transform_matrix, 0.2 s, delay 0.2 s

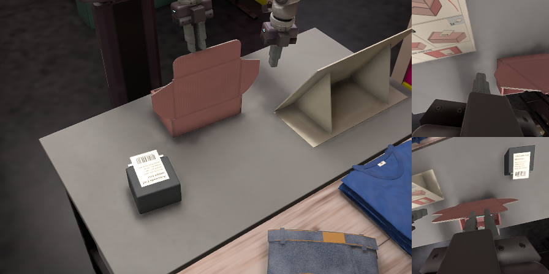R 577 -29 316, 21 0 -98, 0 -100 0, 20. L 586 222 183, -1 -10 -99, -27 -96 10, 0. Base. Camera 1527 -491 1029, -63 32 -71, 47 89 -1
right matrix: 0.978 0.003 0.210 0.577 0.002 -1.000 0.005 -0.029 0.210 -0.004 -0.978 0.316; gripper: 0.020
left matrix: 0.962 -0.274 -0.007 0.586 -0.273 -0.956 -0.104 0.222 0.022 0.102 -0.995 0.183; gripper: 0.000
base: 0.000 0.000 0.000

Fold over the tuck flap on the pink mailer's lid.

right matrix: 0.979 0.003 0.203 0.561 0.003 -1.000 0.001 -0.029 0.203 -0.001 -0.979 0.306
left gripper: 0.003
